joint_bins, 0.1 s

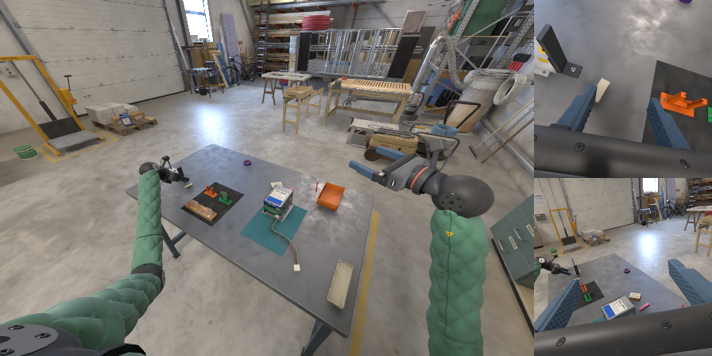R joints 18 22 3 142 -125 67 -9, 640 -190 505, 75 65 -7, 66 -75 11, 110. L joints 26 23 25 78 39 -78 138, 880 669 124, 68 -19 -70, -26 -97 1, 65. Torso joints 854. Camera 147 18 776, 78 14 -61, 18 -98 0

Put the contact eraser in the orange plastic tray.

128 128 128 128 128 128 128 255 132 130 128 116 129 132 122 151 128
